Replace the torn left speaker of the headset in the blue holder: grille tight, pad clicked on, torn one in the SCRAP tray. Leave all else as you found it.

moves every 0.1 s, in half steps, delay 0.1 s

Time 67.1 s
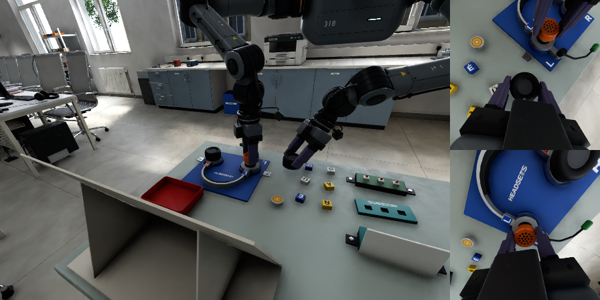C529 R514587390500600500478500597043e479476439 L546589385443582495491500600058e661524380

R494474498500502500500
R481480496500514500500
R466492495500526500500
R459498495500530500500
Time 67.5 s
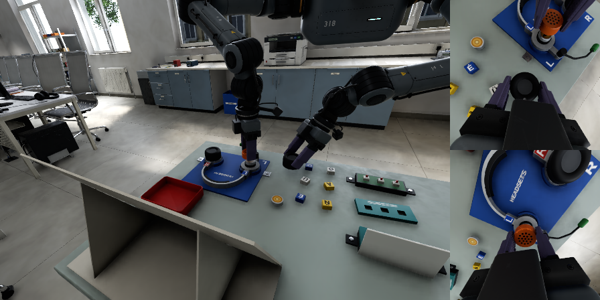C529 R512583389500600500482500598043e478474441 L546589385443582495491500600058e661524380

R455500494500532500500
R453500493500532500500
R456500492500532500500
R458502493500534500500
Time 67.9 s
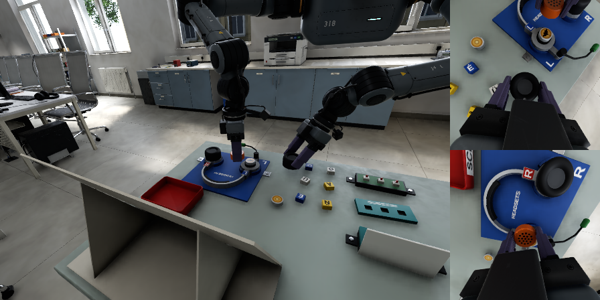C529 R503583388500600500506500600043e476475444 L546589385443582495491500600058e661524380

R460508493500532500500
R466528495499524502500
R474546495499516502500
R487552498
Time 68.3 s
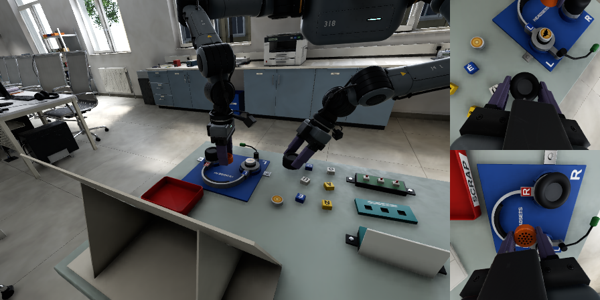C529 R494586386500600500529500596043e476477446 L546589385443582495491500600058e661524380

R497548498500502500512
R500536500
R500522500
R500510500
